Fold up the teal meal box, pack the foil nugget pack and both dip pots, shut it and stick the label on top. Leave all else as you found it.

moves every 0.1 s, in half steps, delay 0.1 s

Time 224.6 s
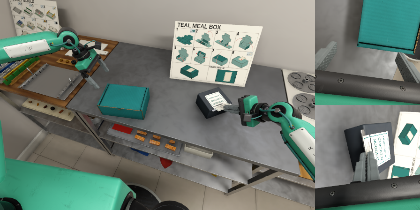C554 R566642347451563560477424561001e598595222 L427632387533594493481500402108e327576346

R503452469496502499500 L499498499500500500460
R497420452496504499500 L499496493501500499460
R463416469499508499500 L497494492501500499460
R424434501500512500500 L496498499500500500463
R400454525499512501500
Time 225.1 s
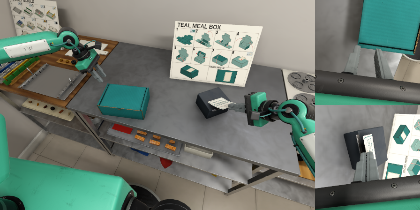C554 R562627341454564561479425563000e597598216 L427631387534594494481500402007e327575345

R394466530500512500500
R391476525500512500500
R390484521500514500500
R390492521500514500500
R388496522501516501500
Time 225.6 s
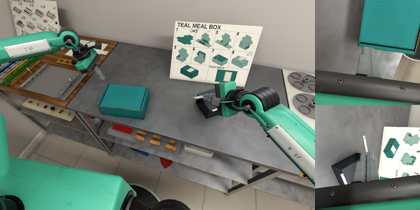C554 R534621348461565565487426566000e599589232 L427632387533594493481500402000e327575346

R388496522501516501500
R390496521501516501500e487448622
R390496521501516501500e477444632
R390496521503516500500
R388496522500514500500
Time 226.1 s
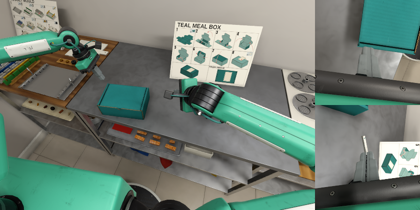C554 R506621354470565570496426567000e595576264 L427632388533594493481500402000e327576345

R390496523500514500500e435462652
R391496522501516501500e423464646
R390496521501516501500e409470641
R390496521501514501500e395474632
R391498522500514500500e386480621
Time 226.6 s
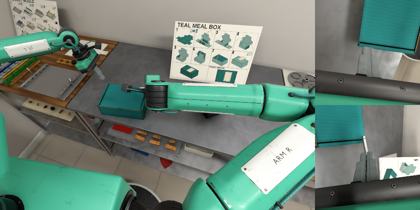C554 R477621360480565573505426567000e574567301 L427632388533594493481500402000e327575345

R391498522500514500500e381484610
R400498519501514501500e386490590
R436498510
R477498500
hold
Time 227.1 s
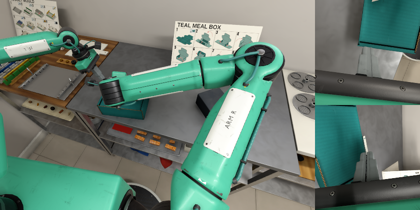C554 R454621365488565575512426566000e552564320 L426632388534594493481500402000e327575345

hold
R501498499
hold
R501500501
L503498497
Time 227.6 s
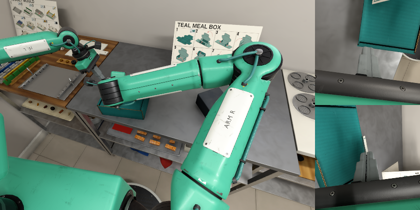C554 R454621365487565575512426566000e552565320 L426632388534594493481500402000e327575345

R504500499
hold
hold
hold
R498530484
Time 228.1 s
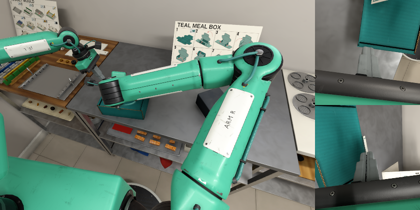C554 R455621365487565575512426566000e552565320 L427632388534594493481500402000e327575346

R496560470
R494570466 L501500499
R496560470e486536517 L507500499501500501500
R497550475 L534500491501500507500
R497540480 L566502484503498514500
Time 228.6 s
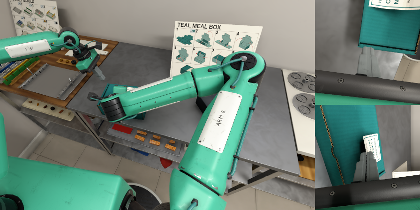C554 R453636358487565575512426566000e549574324 L429632387532595494481500402000e330575347

R501532487 L586506481504498518500
R503522491500498500500 L588510482504498518500e601474535
R503512494 L582512482504498518500
R501504496499500499500 L580518481504500518500
R500504497 L579530482503500511500
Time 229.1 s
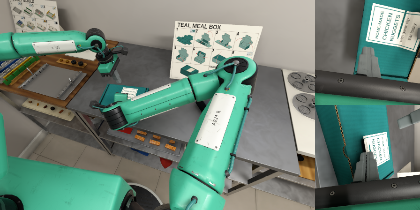C554 R453641357487564576512425565000e548578325 L451635383516599497483500401000e355569355

L571540485
L542538491
L514526494
L500518497
L499512499
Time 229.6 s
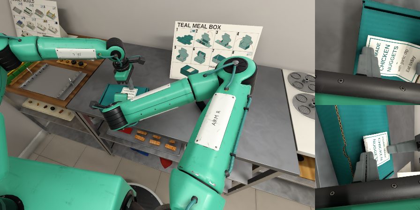C554 R453641357487564576512425565000e548578325 L461644381514599497483500401000e365572357

L499510499
hold
hold
R500500497497500500514
R500498494
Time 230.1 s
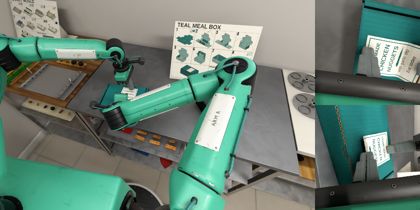C554 R453641357487564576512425565006e548578325 L461644381514599498483500401000e365573358

R498492484
R496486473
R491480458
R500480455 L499508499
R539478463492500500500e545478469 L499500499
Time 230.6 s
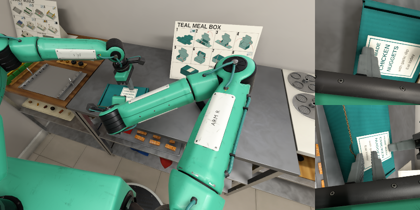C554 R453638349487565575512426566014e547577326 L461644381514599498483500401000e365573358

R585474474483502503500e603470427 L497490494
R610470479477502503500e632466394 L496490470
R612468478475500503500e626474377 L494494446501500501500e489484494
R607464479472500503500e616478368 L491506455
R607462482468502504500e599486365 L494514480
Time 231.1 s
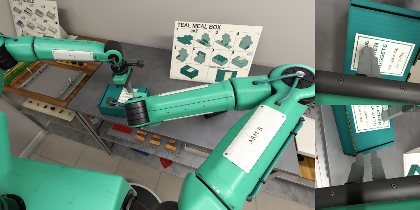C554 R475632344486576563513438577014e570570306 L460643374514599498483500401000e363571357

R606462487463502503500e580492374 L497514497
R606460489463502503500e561502386 L499506501
R605456491466502503500e546508402 L499498501
R603454489466502503500e533508418 L497490494
R603452489465502502500 L493488470
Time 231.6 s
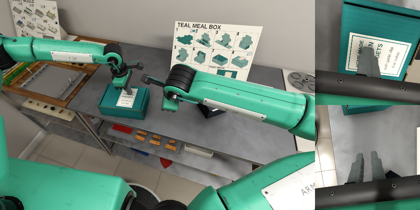C554 R503621341483591538516464592014e590569274 L460644373513599498483500401000e363570357

R595452489467502502500 L488494446
R558468493477500500500 L490508456
R520488497490500499500 L493516482
L496514499
L497506500
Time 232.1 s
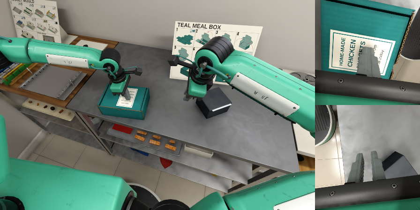C554 R519613340482596520517483597014e594571263 L459644366514599498483500401000e361569356

L499498501
L497490497
L493488470
L488494446
L490506456
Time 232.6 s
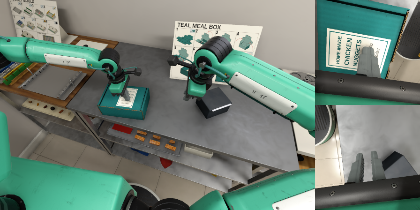C554 R519613340482596520517483597014e594571263 L458643360514599498483500401000e359568356

L494516480
L497514497
hold
hold
R499498499500500500540 L500490500500500500540
R499498499500500500540 L494470500499500499540e494482494
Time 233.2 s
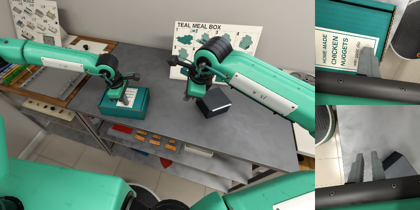C554 R519613340482596520517483597016e594571263 L457644358513599498483500401000e359568356

R499498499500500500540 L473442502500500497540
R496498496500500500540 L446426503500500497540
R494496497501500499540 L429426503499500496540
R496496499501500499531 L422432505499500496540
L417442508500500497526
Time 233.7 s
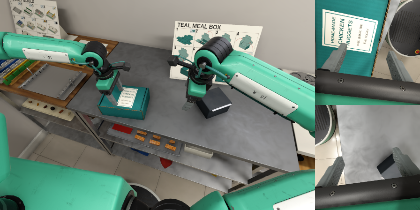C554 R519613340482596521517482597107e594571263 L446629359516599497483500401094e343562349

L414450508499500499500
L408458508e418498458
L405464508e420502455
L402470508e423506452
L402474508e425514451
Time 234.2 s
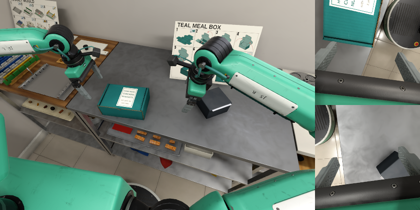C554 R519613340482596521517482597110e594571263 L423618362517598497483500401110e321562338

L401480509e427516448
L407488509
L439494505
hold
hold
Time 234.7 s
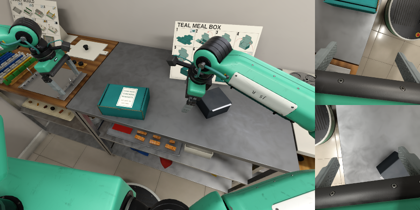C554 R519613340483596521517482597110e594571263 L402614364517598497483500401110e308565328

hold
L500500497
hold
R499498496
L497498497
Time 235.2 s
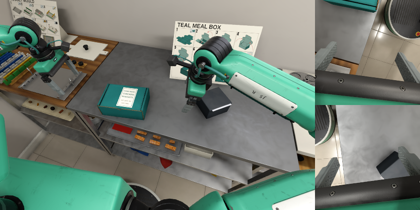C554 R519613340483596521517482597110e594571263 L402614364517599497483500401110e308565328

hold
hold
hold
hold
hold
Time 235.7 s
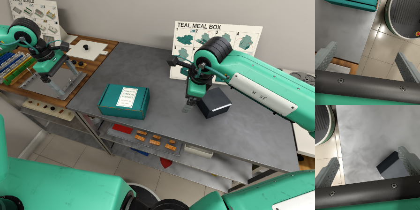C554 R519613340483596521517482597110e594571263 L402614364517599497483500401110e308565328

hold
hold
hold
hold
hold
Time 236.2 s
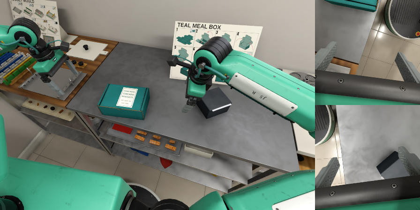C554 R519613340483596521517482597110e594571263 L402614364517599497483500401110e308565328

done
